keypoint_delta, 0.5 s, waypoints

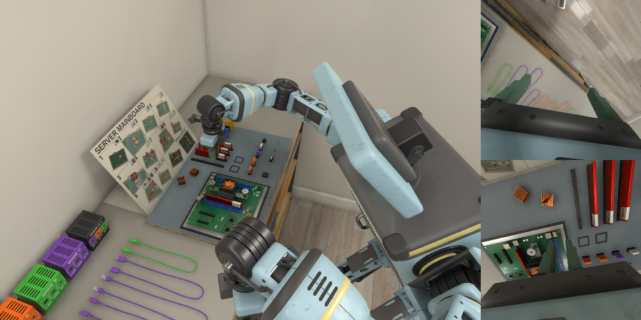R -91 827 886, 0 100 0, 32 0 95, 20. L 10 647 269, 0 100 0, 18 0 -98, 110. Base. Camera 947, 0 69 72, 100 0 0

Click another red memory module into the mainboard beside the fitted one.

R476530599498500502498500502 L500501500 B500500500
